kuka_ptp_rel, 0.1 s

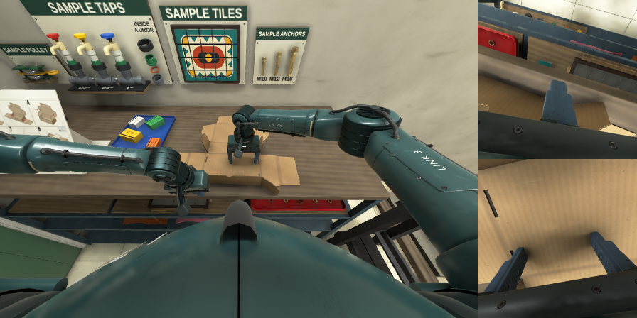R joints 79 8 -101 66 -95 74 -120, 518 -17 815, 0 0 -100, 1 100 0, 89. L joints 83 47 -110 128 59 -63 89, 358 126 842, 19 -17 -97, 1 98 -17, 0. Torso joints 391. Base. Head 0 50. Camera 105 0 1315, 65 0 -76, 0 -100 0

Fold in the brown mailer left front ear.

R: GRIP(90.0)
L: PTP_REL {A1 -0.09, A2 1.58, A3 -0.35, A4 -0.26, A5 0.75, A6 0.65, A7 -2.19}
L: GRIP(0.3)
